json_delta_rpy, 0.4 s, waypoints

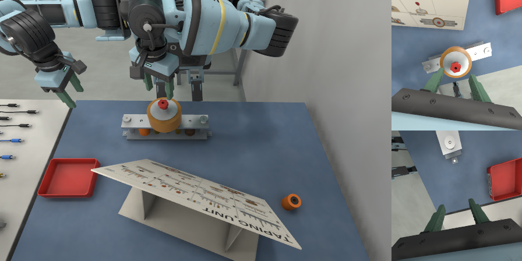R 389 -328 185, -1 0 -100, 99 -13 0, 56. L 433 -61 240, 0 0 -100, -55 -83 0, 60. Base. Camera 837 -9 652, -53 8 -84, 9 100 4

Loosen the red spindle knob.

{"right": {"position": {"x": 0.2, "y": 0.0, "z": 0.1}}, "left": {"position": {"x": -2.7, "y": 0.5, "z": -10.5}, "rotation": {"roll": 0.0, "pitch": 0.0, "yaw": -29.1}}, "base": {"forward": 0.0, "left": 0.1, "turn_left": 0.0}}
